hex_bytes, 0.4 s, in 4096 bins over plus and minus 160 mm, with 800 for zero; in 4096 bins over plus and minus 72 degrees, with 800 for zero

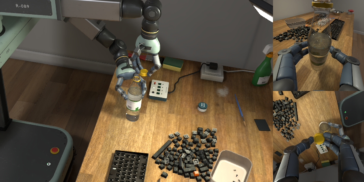R 102 769 1116, 0 100 0, -87 0 50, 23, tips 0 -20 145, 12 20 146, -12 19 146. L 75 915 1150, 32 34 -88, -94 0 -34, 51, tips 0 35 145, 12 -33 146, -12 -33 146. Camera 1027, 6 61 79, 100 -9 0

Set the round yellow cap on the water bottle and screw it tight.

76D8FB893809805791F06800800800800800800800800800800800800800800800B6C800800800800800800800800800
